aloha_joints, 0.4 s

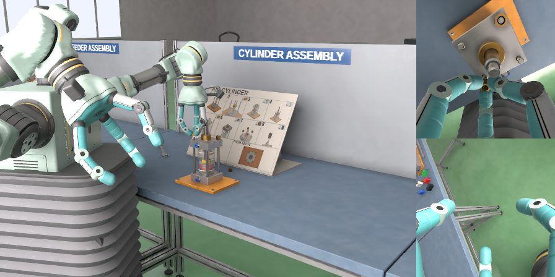R joints 151 83 -112 116 -130 109 5, 446 -481 307, 65 -11 -75, -74 13 -66, 86, tips 0 -51 147, 45 25 147, -45 25 147. L joints 113 55 -89 127 -110 121 -1, 366 248 178, 0 1 -100, 85 -53 -1, 7, tips 0 11 146, 10 -6 146, -10 -6 146. Torso joints 251. Base. Camera 695 -1114 504, -20 95 -24, 98 20 -2
[1.968, 0.967, -1.556, 2.208, -1.916, 2.120, -0.017, 0.05, 0.000, 0.011, 0.146, 0.010, -0.006, 0.146, -0.010, -0.006, 0.146, 2.629, 1.445, -1.963, 2.016, -2.263, 1.896, 0.086, 0.61, 0.000, -0.051, 0.147, 0.045, 0.025, 0.147, -0.045, 0.025, 0.147, 0.251, 0.000, 0.000, 0.000]

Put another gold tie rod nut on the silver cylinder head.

[1.958, 0.973, -1.555, 2.212, -1.918, 2.109, -0.014, 0.00, 0.000, 0.000, 0.139, -0.004, 0.002, 0.136, 0.004, 0.002, 0.136, 2.629, 1.446, -1.963, 2.017, -2.264, 1.897, 0.086, 0.61, 0.000, -0.051, 0.147, 0.045, 0.025, 0.147, -0.045, 0.025, 0.147, 0.251, 0.000, 0.000, 0.000]
